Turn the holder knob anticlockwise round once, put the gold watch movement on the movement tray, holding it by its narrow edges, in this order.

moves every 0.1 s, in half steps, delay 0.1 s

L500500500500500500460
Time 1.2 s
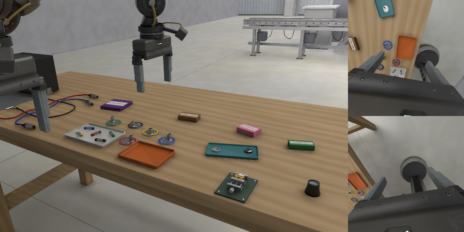C523 R431556359500600500443500418110e381451333 L481562457500600500443500418110e450462501

L504500494500500500460
L511500485498500498460
L528500470496500494460
L546500451493498489460
L561502436491498487460
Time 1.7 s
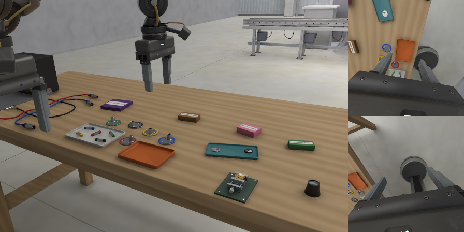C523 R431556359500600500443500418110e381451334 L485562454502600498444500417064e451462499

L572502423491498485460
L576502419491498483460
L578502415489498481472
L578502419487498481500
L578502417487498483500
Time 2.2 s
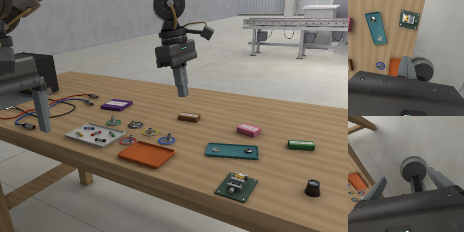C523 R431556359500600500443500418110e381451334 L501563436514599492445501416000e459462485

L576502421489498483500
L574504423489498483500
L565506430491498485500
L554506444491498487500
L539504459493498489500
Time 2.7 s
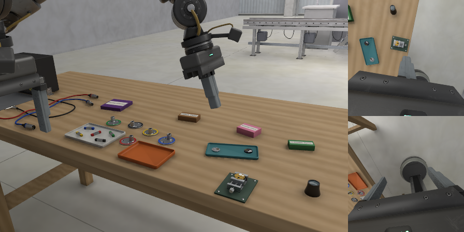C523 R431556359500600500443500418110e381451334 L520564415527595483447500416000e465467470

L526504476
L513502487498500496500
hold
hold
hold
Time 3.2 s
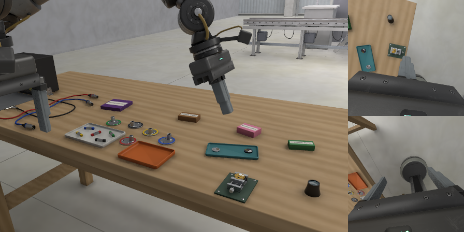C523 R431556359500600500443500418110e381451334 L525565410531593480447500415000e467470465

hold
R498504500 L500502500
R498512500e500512500 L500512500e500512500
R500526500e498528500 L500526500e500526500
R500540500e500542500 L500542500e500540500
R500550500e502548500 L500550498e502548500
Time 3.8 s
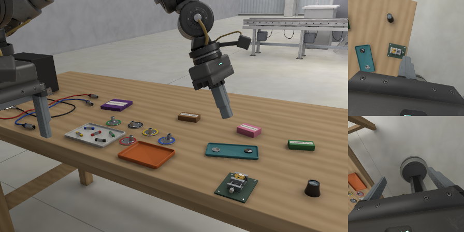C523 R431559359500600500443500418110e382453333 L525569410532593480447500415000e467472465

R500554500e504550500 L500554500e502550498
R500552500e502548500 L500550500e500548500
R500548498e502548500 L500548500e500546500
R498546498e500546500 L498546500e500546500
R498544500e500546500 L498544500e500546502
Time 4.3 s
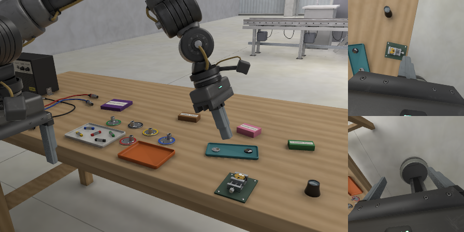C523 R431572359500600500443500418110e382466333 L525582410532593480447500415000e468484465

R500544500e500546500 L500544500e500546502
R500542500e500544500 L500542500e500544500
R500544500e500544500 L500544500e500544500
R500544500e500544500 L498544500e500544500
R500542500e500544500 L500542500e500542500
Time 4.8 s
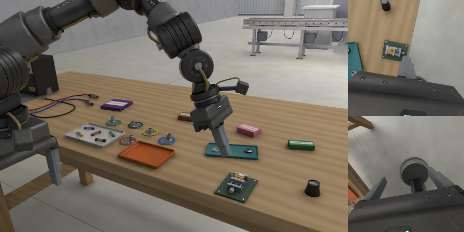C523 R431584359500600500443500418110e382477333 L525593410532593480447500415000e468496465

R500542500e500542500 L500542500e500542500
R500538500e498540500 L500538500e498540500
R498530500e494536502 L498530500e496536502
R498516500 L498516500
hold
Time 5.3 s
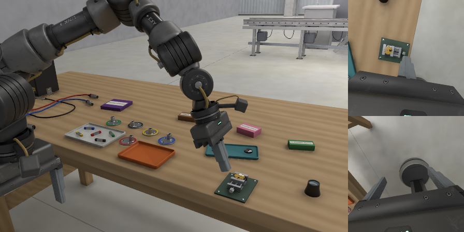C523 R431593359500600500443500418110e382487333 L525603410532593480447500415000e467506465

hold
hold
hold
hold
L504510498
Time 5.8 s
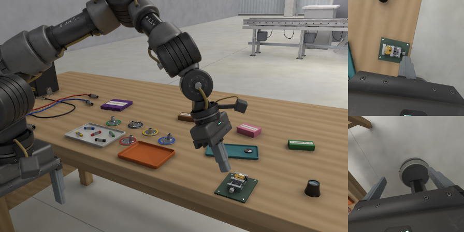C523 R431593359500600500443500418110e381488333 L525603410532593480447500415000e467507465

L508520497500498500500
L514538495
L517548493
L517546491
L513534493
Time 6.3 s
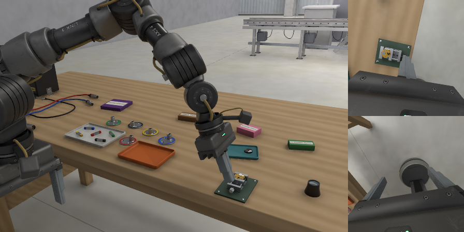C523 R431593359500600500443500418110e381488333 L527609410532593481448500415000e469511462

L506522496
L502512498
L502508498
L502506498
hold
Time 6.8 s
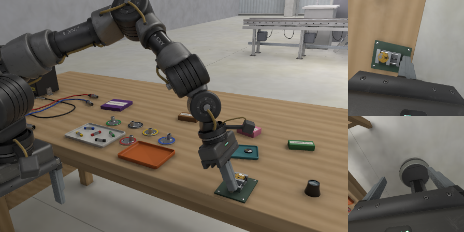C523 R431593359500600500443500418110e381488333 L529615408532593481448500415000e471515460

hold
L498508502
L494510504
L489514507
L487514507
L487514507
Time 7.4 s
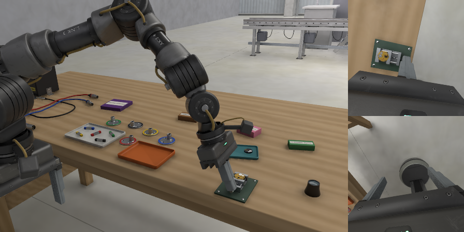C523 R431593359500600500443500418110e381488333 L528615409532593481448500415000e471515461

L492512505
L494512504
L498510502
hold
hold
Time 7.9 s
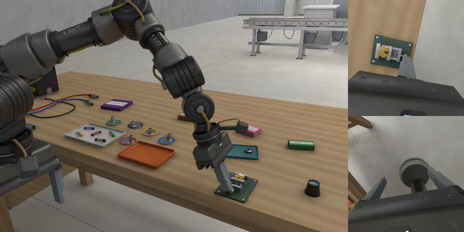C523 R431593359500600500443500418110e381488333 L526616410532593480448500415000e471515463

hold
hold
L498502502
L498496502
L502492498
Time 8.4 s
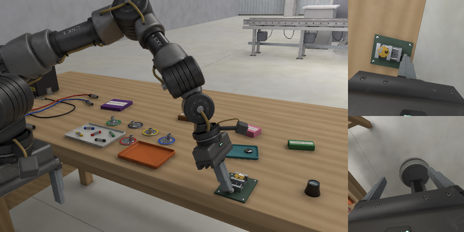C523 R431593359500600500443500418110e381488333 L526616410532593480448500415000e471515463

L508488495
L513490491
L517494489
L513500491
L508504497
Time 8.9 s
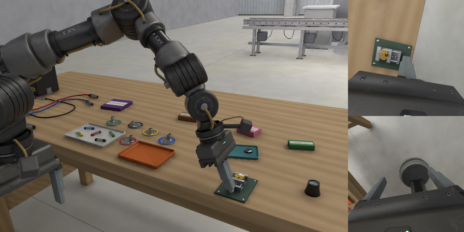C523 R431593359500600500443500418110e381488333 L529614409532593481448500415000e471515461

L502506500
L502506500
L502508500
hold
hold
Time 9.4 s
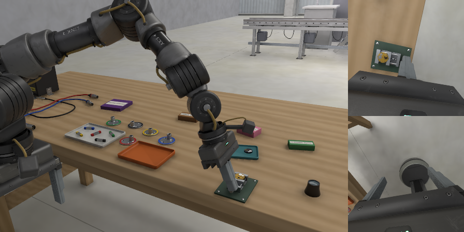C523 R431593359500600500443500418110e381488333 L529615408532593480448500415000e471516460

L498510502
L494512506
L489514507
L487516509
L487514509
L489514507
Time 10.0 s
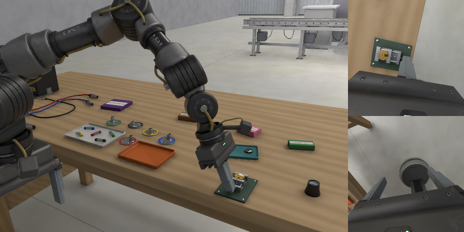C523 R431593359500600500443500418110e381488333 L528615409532593480448500415000e471515461

hold
hold
hold
hold
L498500504
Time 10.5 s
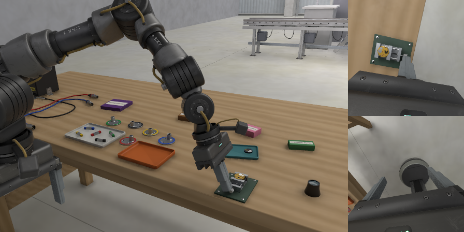C523 R431593359500600500443500418110e381488333 L526616410532593480448500415000e471515463

L496490506500498500533
L498476506502498502500
L500468506502500504500
L517470515505502508500
L536480529507500511500
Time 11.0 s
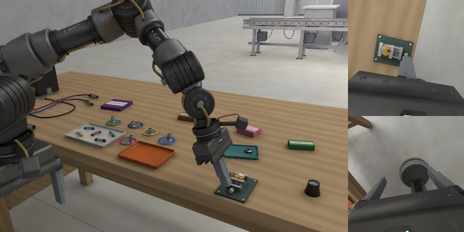C523 R431593359500600500443500418110e381488333 L526612411531593481448500414000e470513464

L552494538507500513500
L553504542507500513500
L540512533
L519518515
L506518506
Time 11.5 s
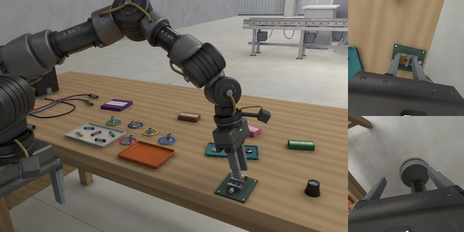C523 R431593359500600500443500418110e381488333 L536611419522596486448500415033e471516459

L502514502
hold
hold
L500504498500500500491
hold
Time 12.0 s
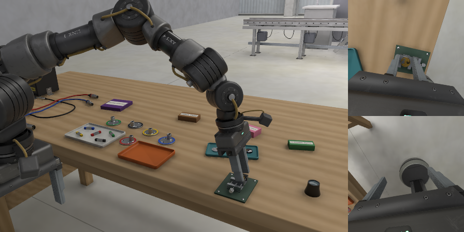C523 R431593359500600500443500418110e381488333 L537614420522597486448500415033e472518459

hold
L500504500500500500497
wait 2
L500498500
L500492500
L500480500
L500470500
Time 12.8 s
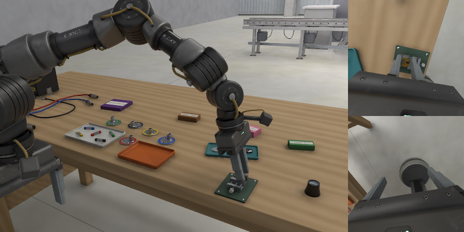C523 R431593359500600500443500418110e381488333 L537613420522597487448500415025e472517459

L500474500
hold
hold
hold
L500490506
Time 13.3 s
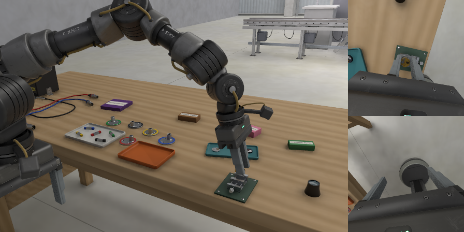C523 R431593359500600500443500418110e381488333 L538609420522597487448500415025e471515459

L499480516
L501474542
L503478570
L505486595
L505496607
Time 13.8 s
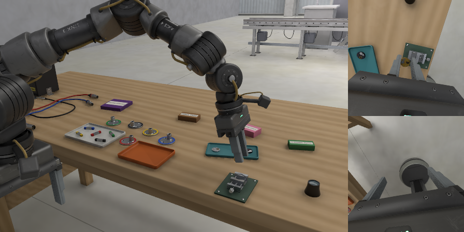C523 R431593359500600500443500418110e381488333 L538605430523596487448500415025e470512465

L504500609
L503502606
L503512598
L504526586
L504542562
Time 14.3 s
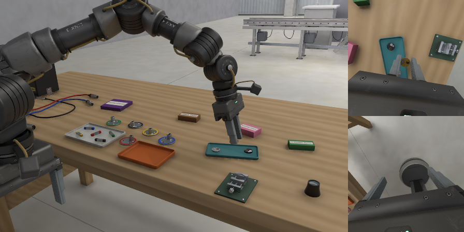C523 R431593359500600500443500418110e381488333 L539606456522596486448500415025e466513481

L501550536
L501542514
L500526504
L500512500
L498504500
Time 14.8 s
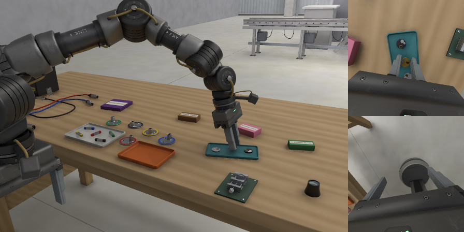C523 R431593359500600500443500418110e381488333 L540615463522597487448500415025e467520485

hold
hold
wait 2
L500504500
L500508500
L500510500
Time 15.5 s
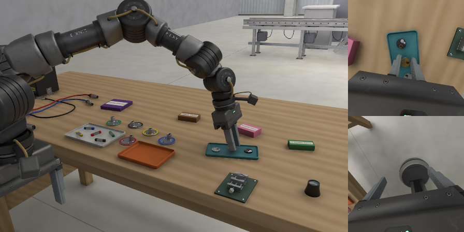C523 R431593359500600500443500418110e381488333 L540616463522597487448500415025e467520486

L500508500
L498506500
L498506500
L498506498
L500498500
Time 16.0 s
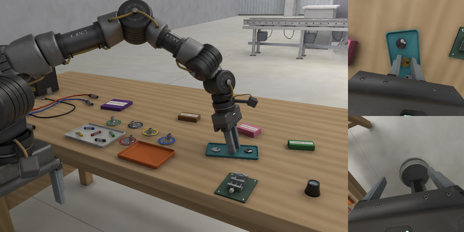C523 R431593359500600500443500418110e381488333 L540618463523596487448500415025e468521485

L500498500
hold
hold
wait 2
L500500500500500500508
hold
